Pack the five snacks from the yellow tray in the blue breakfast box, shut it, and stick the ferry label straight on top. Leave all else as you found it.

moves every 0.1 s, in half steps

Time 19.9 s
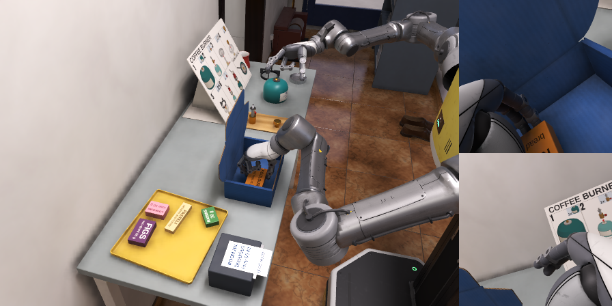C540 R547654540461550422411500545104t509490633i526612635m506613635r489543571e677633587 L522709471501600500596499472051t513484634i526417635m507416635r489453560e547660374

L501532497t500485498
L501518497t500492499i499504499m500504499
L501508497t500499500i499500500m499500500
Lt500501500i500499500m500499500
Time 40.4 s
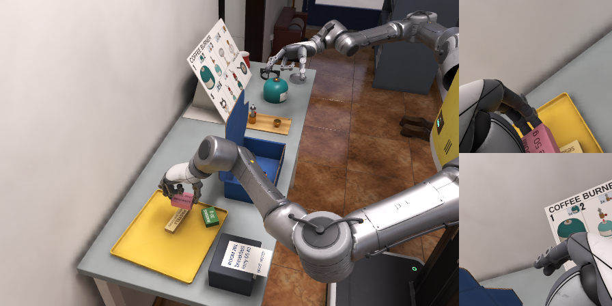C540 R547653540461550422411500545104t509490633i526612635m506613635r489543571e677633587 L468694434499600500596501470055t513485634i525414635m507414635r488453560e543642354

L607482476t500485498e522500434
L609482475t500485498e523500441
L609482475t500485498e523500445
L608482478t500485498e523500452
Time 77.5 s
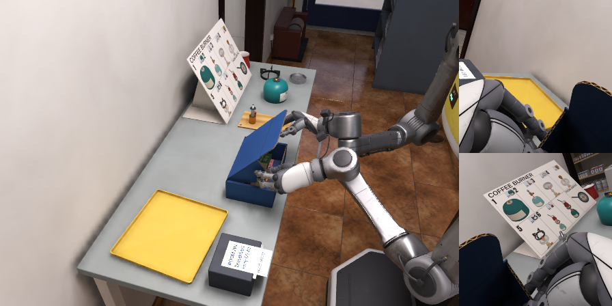C540 R539688497415549483480499598004t517543635i526565637m507559636r489547560e663691510 L524688449438549561570500571004t517458634i527436638m507442635r489453560e616689366

R510530497499502498500t502515495e509500509 L511530499501498497500t501486495
R510528502499502498500t501515495e506498515 L509530495499496498500t501486495
R508526507499502498500t501515495e507498510 L505528493499498498500t501487495
R507520505499502498500t501515495e506498503 L503520494499500498500t501487496
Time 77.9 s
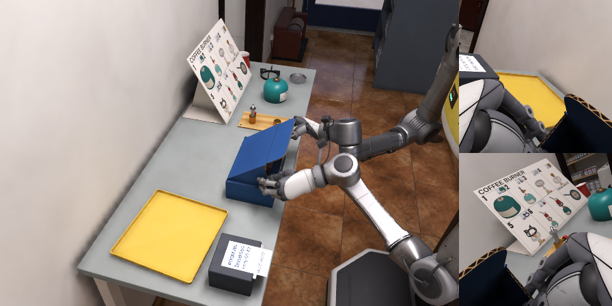C540 R540693499414550486484499599001t517543635i526562636m506559636r489547560e666690511 L525694447436549559567500574001t517458634i527439637m507442635r489453560e619690366

R503512501t501514495 L503512496t501487496
Rt501514495i499492497m500494497 Lt501487496i497510497
R502502499t501514495 Lt501486495
Rt501515495 Lt501486495
Rt500507498i499496499m500497499 Lt501486495
Rt500499500i499500500m499500500 Lt501486495
Rm500501500 Lt501486495
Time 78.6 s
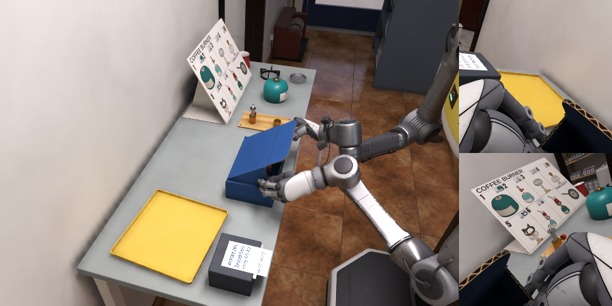C540 R541694499414550486484499599004t517541635i526563636m506559636r489547560e666690511 L525694447436550559567500574001t517458634i526440637m507443635r489453560e620690366

Ri500501500 Lt500486495
Rt500500499m500502500 Lt500486495
Rt500499500i500501500 Lt500486495
Rt499495500i500505500m500506500 Lt500486496
Rt499492500i500508499m500511500r500498505 Lt500486496m500503499
Rt498490500i499510499m500515500 Lt500486495
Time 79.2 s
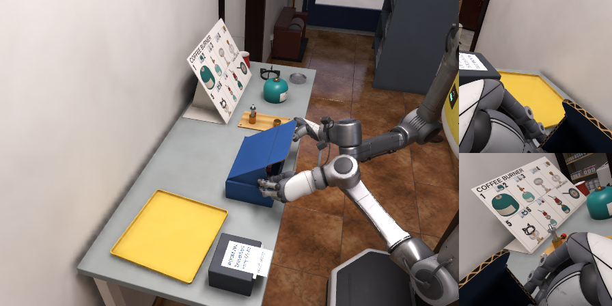C540 R541694499415550486483499599014t516537635i526568636m506565635r489546561e666690511 L525694447436550559567500574001t517458635i526440637m507443635r489453560e620690366

Rt498490499i500509499m500515499r500499506 Lt500486495i499509497
Ri500504500m500506500r500499506 Lt500486495
Rm501500500r500499505 Lt500486495
Rt500499500i500499500 Lt500486495
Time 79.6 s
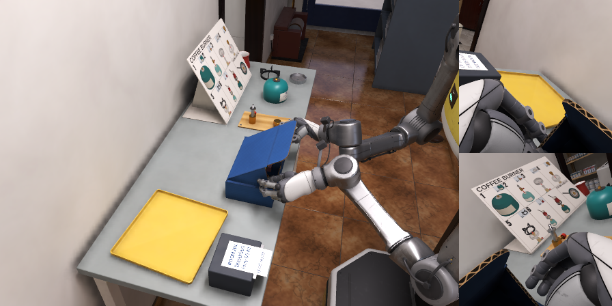C540 R541694499415550486483499599033t515527634i526576635m507577635r489544570e666690511 L525694447436550558567500574001t517458635i527440637m507443635r489453560e620690366

Rm500498500r500499502 Lt500486495
R512498496 Lt500486495
R531496491 Lt500486495
R542488498499496498500t499496500i500504500m500504500 Lt500486495
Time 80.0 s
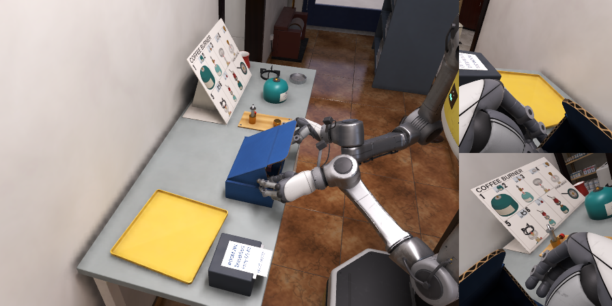C540 R544694498415550486483499599032t515527634i526575635m507575635r489543571e669690510 L525694447436550558567500574001t517458634i527440637m507443635r489453560e620690366

R537474519498488492500t499492500i500508500m500508500 Lt500486495
R525466539498478488500t498490500i500510500m500510500e516482575 Lt500486495
R512460550498472483500t498489500i500510500m500511500e501470603 Lt500486495
R498460548497468481500t498489500i500510500m500511500e483462610 Lt500486495
